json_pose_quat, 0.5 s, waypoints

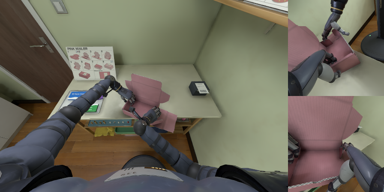R 447 -22 822, 41 18 -89, 59 -80 11, 96, tips 15 -36 106, 21 130 107, 4 130 108, -12 131 104, -31 125 84. L 546 118 821, -3 -9 -100, 35 93 -9, 22, tips 16 -32 123, 21 -68 125, 4 -70 125, -12 -70 122, -27 -68 109. Base. Head 0 52. Camera 125 0 1450, 62 0 -79, 0 -100 0
{"right": {"position": [0.447, -0.022, 0.822], "rotation": [0.021, -0.921, -0.315, -0.229], "gripper": 0.096, "thumb": [0.015, -0.036, 0.106], "index": [0.021, 0.130, 0.107], "middle": [0.004, 0.130, 0.108], "ring": [-0.012, 0.131, 0.104], "little": [-0.031, 0.125, 0.084]}, "left": {"position": [0.546, 0.118, 0.821], "rotation": [0.009, -0.179, -0.983, 0.045], "gripper": 0.022, "thumb": [0.016, -0.032, 0.123], "index": [0.021, -0.068, 0.125], "middle": [0.004, -0.070, 0.125], "ring": [-0.012, -0.070, 0.122], "little": [-0.027, -0.068, 0.109]}, "base": [0.000, 0.000, 0.000], "head": [-0.001, 0.907]}

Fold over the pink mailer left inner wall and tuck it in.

{"right": {"index": [0.016, 0.132, 0.104], "middle": [0.008, 0.126, 0.111], "little": [-0.030, 0.125, 0.084]}, "left": {"position": [0.549, 0.123, 0.817], "rotation": [-0.004, -0.181, -0.984, 0.000], "gripper": 0.004, "thumb": [0.017, -0.043, 0.120], "index": [0.020, -0.058, 0.123], "middle": [0.004, -0.063, 0.124], "ring": [-0.012, -0.067, 0.121], "little": [-0.027, -0.065, 0.109]}, "head": [-0.003, 0.907]}
